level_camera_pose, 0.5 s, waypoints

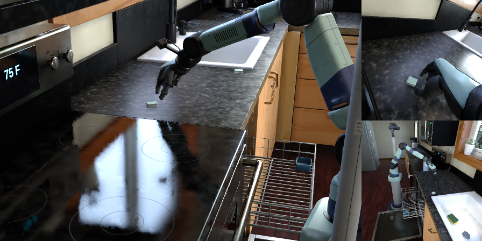R -65 505 1560, -37 93 -7, -29 -4 96, 22, tips 15 21 125, 15 73 126, 6 43 74, -10 40 66, -21 39 60. Camera 1469, 0 36 93, 100 -1 0
R484626640463593493471496596022t500500500i500500500m500500500r500500500l500500500

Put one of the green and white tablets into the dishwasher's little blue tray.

R480633640463593493472496596021t501501500i500498500
